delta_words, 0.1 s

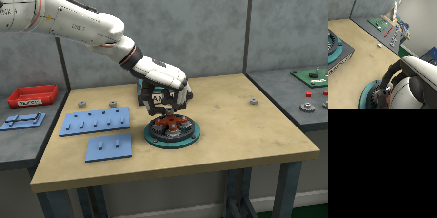R -4 398 714, 6 100 1, 99 -6 11, 5, tips 22 47 154, 29 84 156, 9 62 91, -14 59 81, -31 59 73. Base. Camera 1289, -3 47 88, 100 6 0

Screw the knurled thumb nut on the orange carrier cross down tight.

R near 3 cw 6 close 5t507524489i501479487m500502498r499502498l500500500 B500500500
